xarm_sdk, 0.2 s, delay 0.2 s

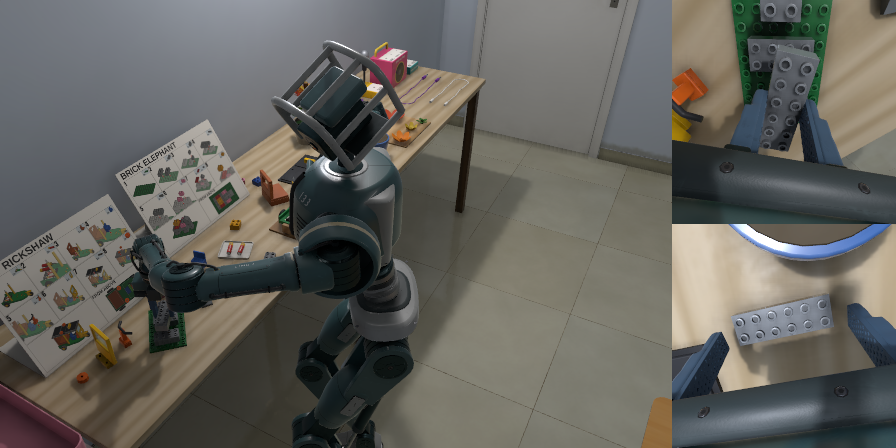R -2 -833 44, -11 -23 -97, -89 45 0, 110. L 511 33 77, 0 2 -100, -100 -6 0, 31. Base. Camera 36 1194 1194, 1 -81 -59, -100 0 -2
right.set_servo_cartesian([-2.3, -833.0, 43.8, -179.8, -14.9, -116.9])
right.set_gripper_position(850)
left.set_servo_cartesian([511.4, 33.3, 77.4, -179.9, 0.9, -86.7])
left.set_gripper_position(237)
base.move(0.0, 0.0, 0.0)

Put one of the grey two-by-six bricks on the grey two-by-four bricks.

right.set_servo_cartesian([-2.6, -832.9, 43.9, -179.8, -14.9, -116.9])
left.set_servo_cartesian([535.1, 36.7, 60.4, -179.4, 0.7, -75.1])
left.set_gripper_position(0)
base.move(-0.1, 0.0, 0.0)
